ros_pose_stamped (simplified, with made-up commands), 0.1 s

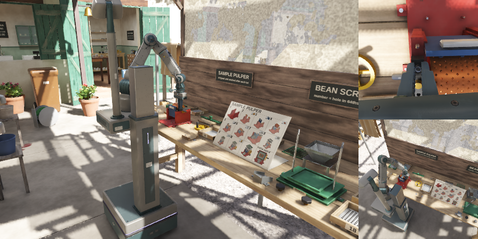R -33 -377 139, 1 0 -100, 100 7 1, 9. Base. Camera -1582 695 652, 78 -54 -31, -57 -82 0
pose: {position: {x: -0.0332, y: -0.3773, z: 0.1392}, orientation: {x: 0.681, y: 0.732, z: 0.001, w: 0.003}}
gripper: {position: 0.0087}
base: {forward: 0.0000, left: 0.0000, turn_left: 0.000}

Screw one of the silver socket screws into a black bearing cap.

pose: {position: {x: -0.0332, y: -0.3774, z: 0.1380}, orientation: {x: 0.721, y: 0.693, z: 0.001, w: 0.001}}
gripper: {position: 0.0000}
